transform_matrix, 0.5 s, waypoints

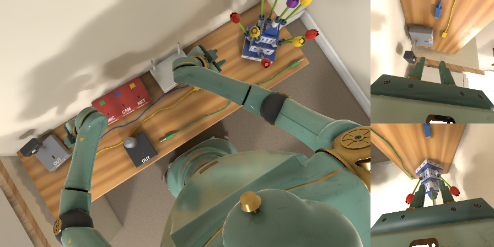R 430 -242 207, 7 -70 -71, 100 10 0, 36. L 431 353 210, 1 65 -76, -100 1 -1, 36. Base. Camera 218 32 1227, 7 -5 -100, -53 -85 0
right matrix: -0.072 0.995 0.068 0.430 0.708 0.099 -0.700 -0.242 -0.703 -0.003 -0.711 0.207; gripper: 0.036
left matrix: -0.003 -1.000 0.013 0.431 -0.758 0.010 0.652 0.353 -0.652 -0.008 -0.758 0.210; gripper: 0.036
base: 0.000 0.000 0.000

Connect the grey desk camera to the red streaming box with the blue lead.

right matrix: -0.072 0.995 0.068 0.430 0.708 0.099 -0.700 -0.241 -0.703 -0.002 -0.711 0.085
left matrix: -0.001 -1.000 0.013 0.430 -0.758 0.010 0.652 0.354 -0.652 -0.009 -0.758 0.089
